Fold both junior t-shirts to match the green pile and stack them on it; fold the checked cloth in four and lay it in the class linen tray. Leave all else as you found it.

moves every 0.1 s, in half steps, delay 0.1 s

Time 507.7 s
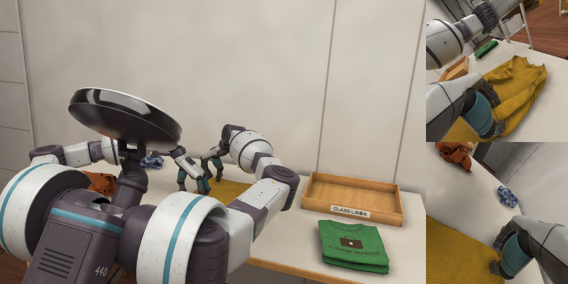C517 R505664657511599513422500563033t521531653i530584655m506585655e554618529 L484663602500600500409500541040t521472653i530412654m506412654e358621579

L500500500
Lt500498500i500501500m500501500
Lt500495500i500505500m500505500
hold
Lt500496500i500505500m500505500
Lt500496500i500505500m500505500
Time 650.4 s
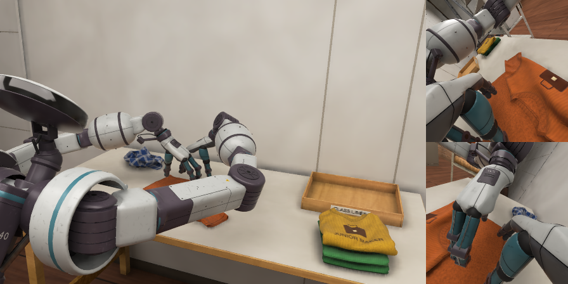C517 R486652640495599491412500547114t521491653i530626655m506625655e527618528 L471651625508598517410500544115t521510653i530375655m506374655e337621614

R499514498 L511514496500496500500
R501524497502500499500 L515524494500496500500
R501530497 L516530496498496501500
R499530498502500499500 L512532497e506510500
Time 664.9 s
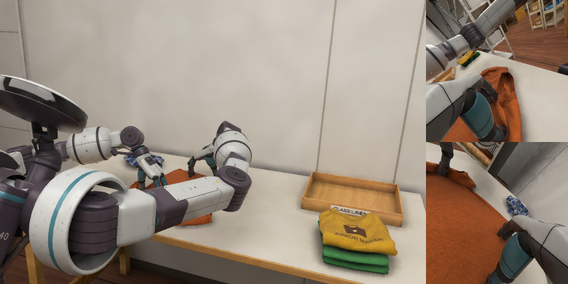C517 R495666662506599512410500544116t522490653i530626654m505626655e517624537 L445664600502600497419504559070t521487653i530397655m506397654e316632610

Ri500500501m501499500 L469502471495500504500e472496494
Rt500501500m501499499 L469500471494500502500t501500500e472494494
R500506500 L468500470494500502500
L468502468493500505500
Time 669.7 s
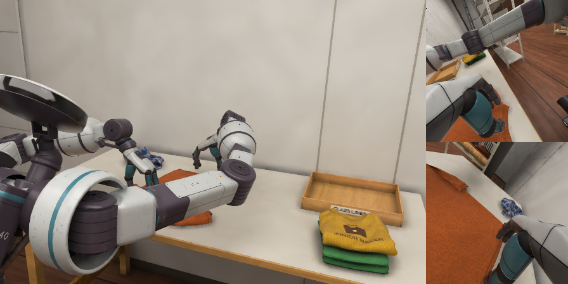C517 R501653659507599511412501548090t522504654i530614655m505616655e520617535 L441647570495599486407500536034t522470653i530415655m506415654e312621611

R538492482500508500500t500509500i500489500m500489500 L565500495507494497500
R536492481500508500500t500509500i500489500m500489500 L565500495507494497500e562486510
R534494482500506500500t500507500i500489500m500489500 L562500494507494497500e557484507
R534494482500506500500t500508500i500489500m500489500 L559498496507494497500e552488505
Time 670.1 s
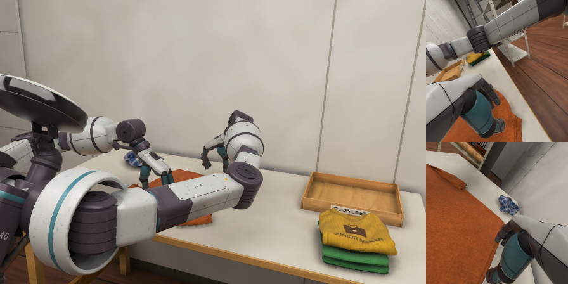C517 R509652655507599511415500553066t522514654i530600655m505602655e525618530 L455647569496600491405499531034t522470653i530415655m506415654e326619614

R530494484501506502500t500508500i500489500m500489500 L557500497507494495500e553492502
R530496484t500508500i500489500m500488500 L558500498507494495500e555492502
R529498486498502501500t500509500i500494500m500494500 L558498498506496498500e552490501
R527496487498504501500t500510500i500495500m500494500 L555498497506496498500
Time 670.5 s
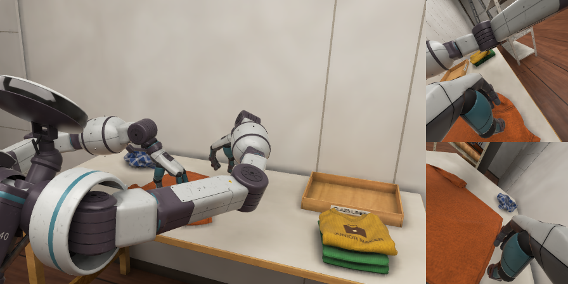C517 R516650652507599511417500556043t521523654i530586655m505588655e529618526 L468647569498600496404499527034t522470653i530415655m506415654e338617615

R524496486t500503499i500496499m500498499 L553500498506494498500
R524500486t500507498i500493499m500494499 L551502499504494499500
R523500488t500502500i500499500m500499500 L551500499504494499500
R522500489498502501500t500505500i500499500m500499500 L549500500503494497500
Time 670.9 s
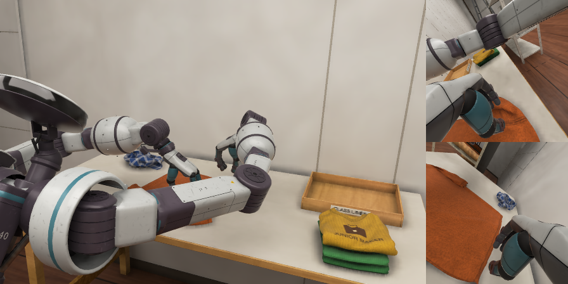C517 R522650649507599510418500558029t522531653i530580654m506583654e531617523 L480647568498600498403499523034t522470653i530415655m506415654e349615614

R519500488t501510498i500496499m500498499e509492490 L548500500
R519500488t500501500i500502500m500501500 L546500501502496499500e541490494
R520502490498500501500t500498500 L546502501502494499500e543488494
R516508491m500502501 L544510502502494499500e538498493
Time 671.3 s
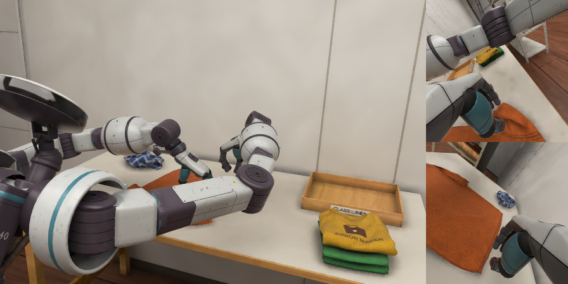C517 R526650646507599509419500558023t522537652i530580654m506582654e532616521 L490647569499600500402499520034t522470653i530415655m506415654e359614613

R512520493498498501500 L539524501e529510493
R511528496498496501500 L536534505501496497500
R507530497498496501500 L529536501499496498500
R506528498498496501500 L518530501500496500500
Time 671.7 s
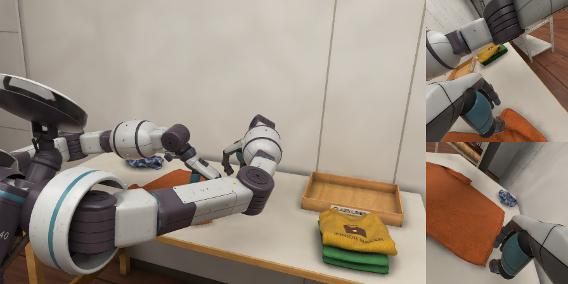C517 R529654645505600508418500557029t522533653i530583654m505584655e532618521 L499653569499600500401499517034t522470653i530415655m506415654e367615611

R504514499 L512516502
R501504497
L500500500
hold
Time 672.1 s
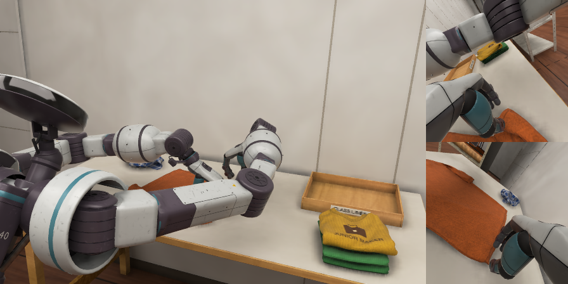C517 R529657644505600508417500556029t522533653i530583654m506584655e532619521 L501656570499600500401499515034t522470653i530415655m506415654e369617611

hold
R500510496 L500512500
R498518490 L501522497
R498522486 L501526497
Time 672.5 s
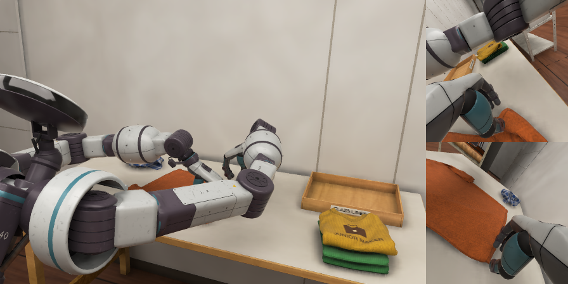C517 R529659643505600507417500556029t522533653i530583654m506584655e532620521 L501658570499600500401499515034t522470653i530415655m506415654e369618611

R498522486 L501524497
R499522487 L501524497
R497520488 L501524497
R497512493 L499516498
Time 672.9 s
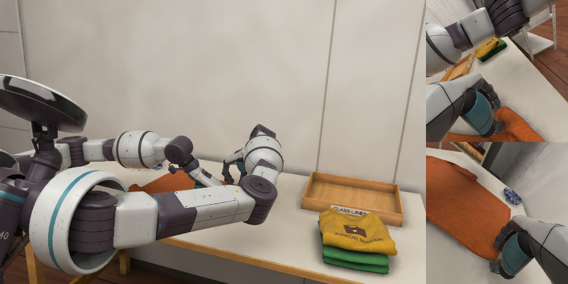C517 R529663641505600508417500556029t522533653i530583654m506584655e534623517 L501663569499600500401499515034t522470653i530415655m506415654e369621610

Le496498501
hold
hold
hold
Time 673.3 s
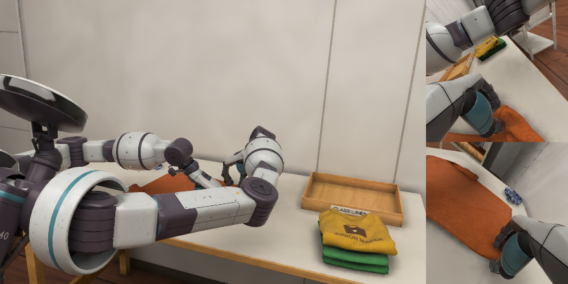C517 R529664640505600508417500556029t522533653i530583654m506584655e535624516 L501664569499600500401499515034t522470653i530415655m506415654e368622610

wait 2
R500502500 L500502500
R500506500 L500504500
R500508500 L500506500
R501506502 L500506500t500499500
R503506501 L500506500
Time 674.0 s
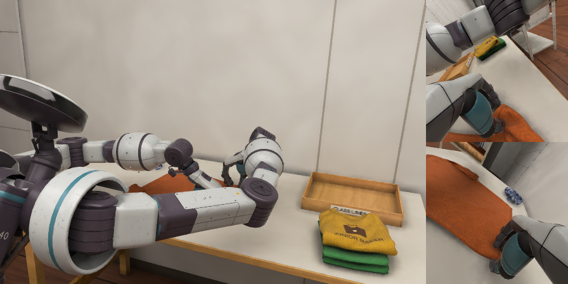C517 R529665640505600508417500556029t522533653i530583654m506584655e535625516 L501665569499600500401499515034t521470653i530415655m506415654e368622610

R502508499
hold
L503506501
Ri500501501
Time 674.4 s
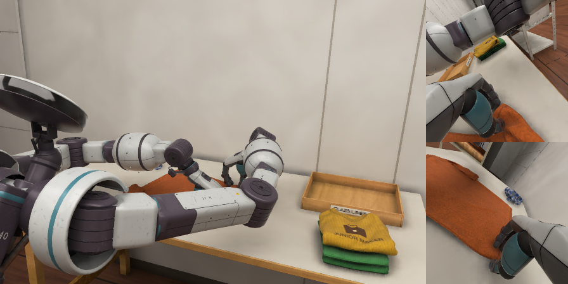C517 R529665640505600508417500556029t522533653i530583654m506584655e535625516 L501665569499600500401499515034t521469653i530415655m506415654e369622610

hold
hold
R501508502t500503501i500497500m500496500 L498506501t500497500i500504500m500503500
R499508503i500494500m500495500 L496506501t500495500i500506500m500504500
R497508503t500504500m500494500 L494506502m500504500
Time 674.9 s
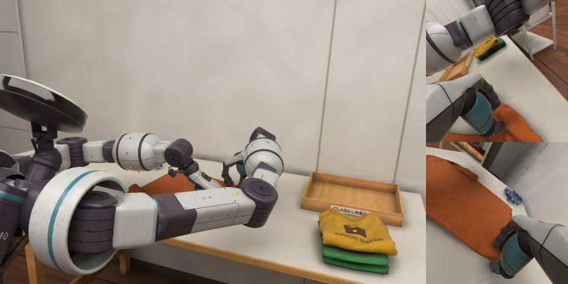C517 R528665640504600508417499556027t522534653i530581655m506582655e535625516 L500665569499600500401499515031t521468653i530417655m506416654e369622610

R498508505t500506500i500494500m500494500 L494506502t501496500i500506500m500504500
R498508505i500494500m500494500 L496506501t501496500i500506500m500504500
R497508503t500505500i500494500m500494500 L496506501i500506500m500504500
R497508503t499505500i500494500m500494500 L494506502t500497500i500506499m500504500
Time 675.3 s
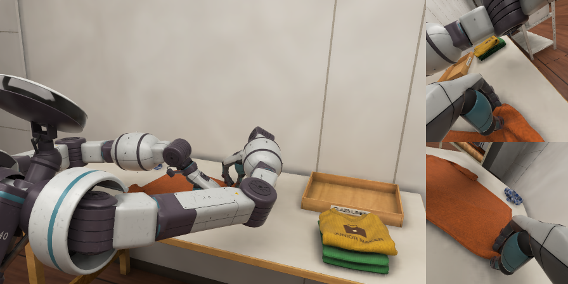C517 R527665641505600508417499556014t522540654i530574655m506574655e534625517 L499665569499600500401499515020t521463653i530424655m506421654e367622611

R497508503t499505500i500493500m500494500 L494506502t500496500i500506499m500504500
R498508505t500505500i500493500m500494500 L494506502i500505500m500504500
R498508505t500506500i500493500m500494500 L494506502t500497500i500504500m500504500
R499510503t500506500i500493499m500494500 L496506501t500497500i500504500m500504500
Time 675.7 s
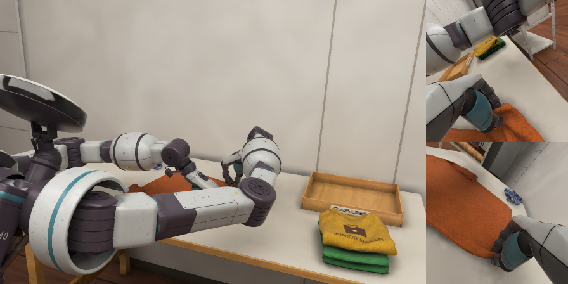C517 R526665642505600508417500556001t521545654i530567655m505567655e534625517 L498665569499600500401499515010t521459653i530430655m506426654e366622611

Rt500507499m500494499 Lt500497501i500505500m500504500
R503508501i500494498m500496498 Li500505500m500504500
Rt501516495i500489496m501494497 L499508503t501496500i500505500m500504500
Rt502523492i499485494m501492496 L499508503t501494500i500505499m500505500
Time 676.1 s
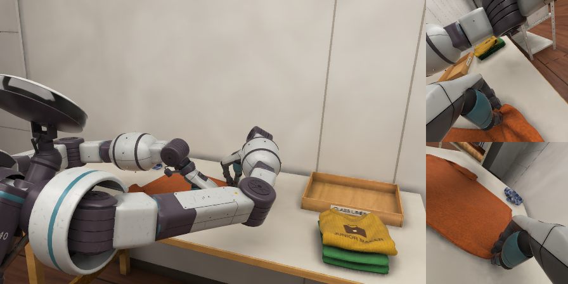C517 R526665642505600508417500556000t521545655i530564655m505564655e534625518 L497665569499600500401499515003t521456654i530435655m506431654e365623611

Rt502525491i499484493m501492496 L501506502t501494500i500505499m500505500
R502508499 Lt500499500i500504499m500505500
Ri499484494 Lm500505500
Lt501492498i500507498m500501500
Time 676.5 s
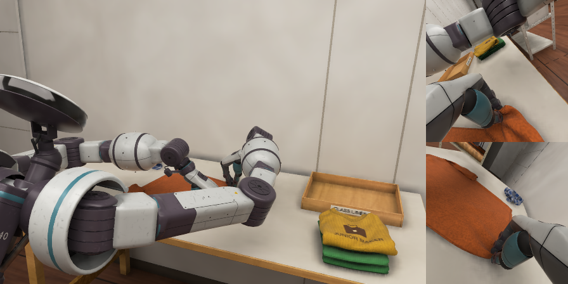C517 R526665642505600508417500556000t521547654i531564655m506561654e534625518 L497665569499600500401499515000t521455654i530435656m506436655e365622611

Lt502484495i499511496m500502498
Lt503477493i499515494m500503497
Lt503476492i498516494m500504497
hold
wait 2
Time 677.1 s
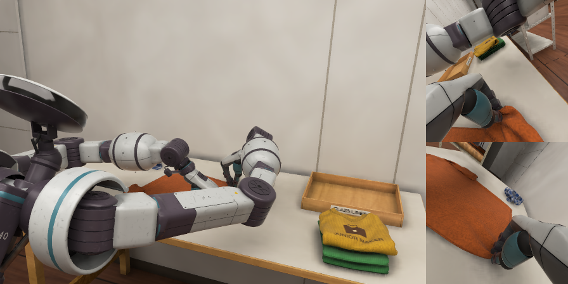C517 R526665642505600508417500556000t521547654i531563655m506561654e534625518 L497665569499600500401499515000t520453654i529435655m505438653e365623611

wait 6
R501502502 L499496503
R501494502 L496484506499502498500
R498488501 L494472507499504498500
R494482502 L490466506
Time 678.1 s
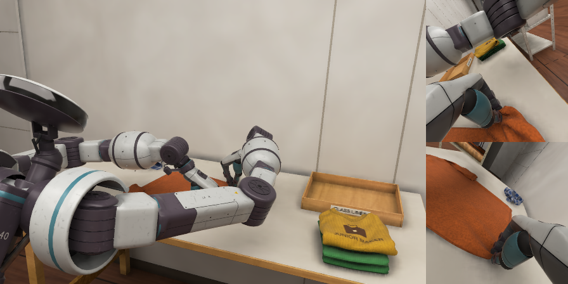C517 R526664642505600507417500556000t521547654i531563655m506561654e534625518 L497663570500600500401500516000t520453654i528435655m505439653e365622611

R493480503 L487464505502504499500
R493482505 L486466508501506497500
R491486506497500499500 L483470511499506496500
R490488506496500495500 L478474515499506496500
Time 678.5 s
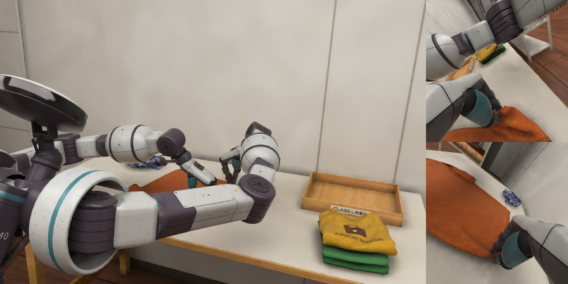C517 R525660643505600507417500556000t521547654i531563655m506561654e533623519 L494655571501600501402501520000t520453654i528435655m505439653e362619612

R487486510495500493500 L474474517498506494500
R485486510495500493500 L472476516498506494500e462494507
R487490510495500493500 L474482515498504494500
R490494508495500493500 L479486513499504496500
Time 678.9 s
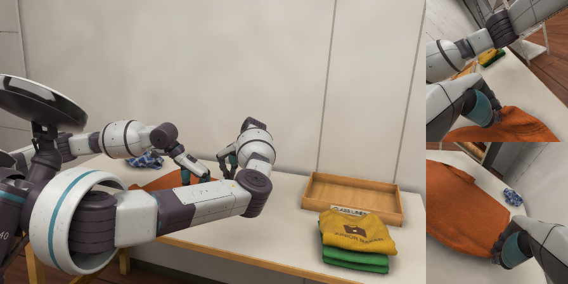C517 R522658645510599504417506555000t521547654i531563655m506561654e531620522 L489650575506600499403506524000t520453654i528435655m505439653e355619613

R495496504 L489494509499502498500
L497498503
hold
hold
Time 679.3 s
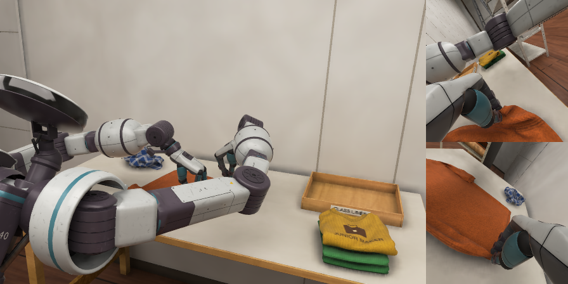C517 R521657645512599502417509555000t521547654i531563655m506561654e530619524 L487648576507600499403507525000t520453654i528435655m505439653e351619614

hold
hold
R498502501
hold
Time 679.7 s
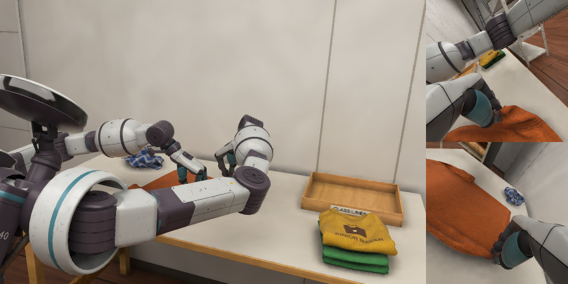C517 R521657645512599502417509555000t521547654i531563655m506561654e530619524 L486648576507600499403507525000t520453654i528435655m505439653e351619614

hold
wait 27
R496496501499502498500 L493496505499502498500
R491494506499502496500 L482490509499504496500
R487490510497502493500 L472486516497506493500
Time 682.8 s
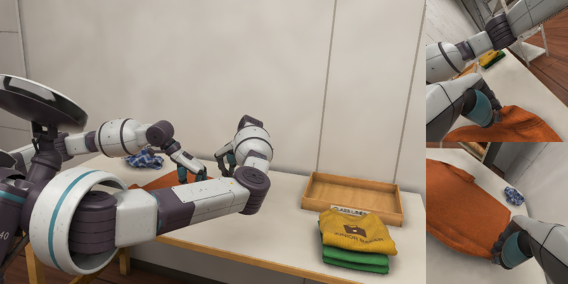C517 R521657645512599502417509556000t521547654i531563655m506561654e530619524 L486648576508600499404508526000t520453654i528435655m505439653e350619614

R485490510494502491500 L465486520496506491500
R483490511494502491500 L464490523496506491500
R484492513494502490500 L466494522497506493500
R484496513494500490500 L465500520497506493500e450518499
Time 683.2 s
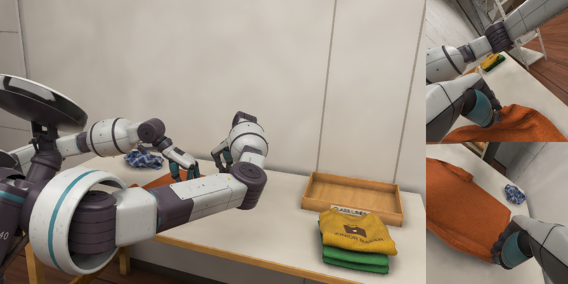C517 R518655647518598499419515556000t521547654i531563655m506561654e528616527 L479645580514599496405514529000t520453654i528435655m505439653e341622614

R482500514494500490500 L463504521497506493500e449518497
R480504515491502489500 L464510523496506491500e455522495
R480504515491502489500 L466516522494506491500
R480510515493500488500e477484524 L466524522495506493500
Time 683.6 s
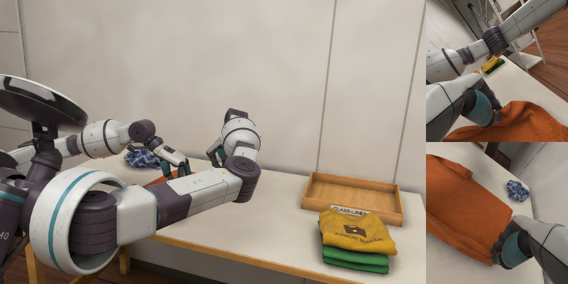C517 R514655650526596493421525556000t521547654i531563655m506561654e523613533 L472646585520598493408521533000t520453654i528435655m505439653e330627613

R482510514493500488500 L470526521497506493500
R482510514494502490500 L473528518497504493500
R482512514494502491500 L474530517498502494500
R482516514494500491500 L476532516499502496500
